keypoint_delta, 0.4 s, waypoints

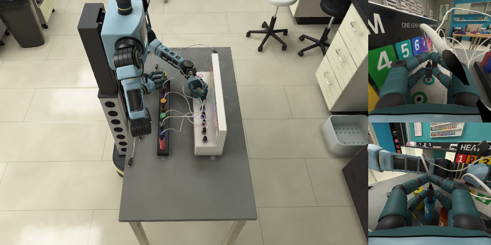R -120 1161 1139, 69 5 72, 72 -3 -69, 0, tips 18 -8 129, 19 7 128, -19 14 132, -19 -11 131. L 93 1168 1004, 36 -1 -93, -93 0 -36, 0, tips 19 8 129, 19 -7 129, -19 -13 130, -19 11 131. Base. Camera 1306, 0 82 58, 100 0 0

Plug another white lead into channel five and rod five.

R500505499500502500500502500t501517490i500475484m500462476r500533479 L501486499495501499504501502t500481489i500529480m500536477r500464476 B500500500
